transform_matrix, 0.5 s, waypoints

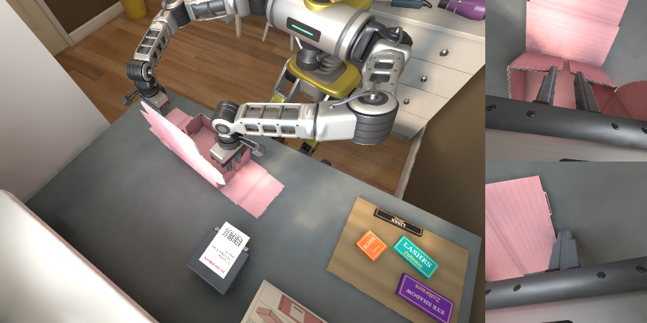R 499 -316 773, -3 -5 -100, 10 -99 5, 0. L 487 73 835, 1 -1 -100, 100 6 1, 26. Base. Camera 695 361 1459, -32 -38 -87, -70 71 -5
right matrix: 0.994 0.105 -0.029 0.499 0.103 -0.993 -0.053 -0.316 -0.034 0.050 -0.998 0.773; gripper: 0.000
left matrix: -0.058 0.998 0.015 0.487 0.998 0.058 -0.005 0.073 -0.006 0.014 -1.000 0.835; gripper: 0.026
base: 0.000 0.000 0.000

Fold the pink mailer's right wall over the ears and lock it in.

right matrix: 0.970 0.106 0.219 0.498 0.083 -0.990 0.109 -0.312 0.228 -0.088 -0.970 0.778
left matrix: -0.054 0.999 0.001 0.486 0.999 0.054 -0.001 0.073 -0.001 0.000 -1.000 0.819; gripper: 0.030
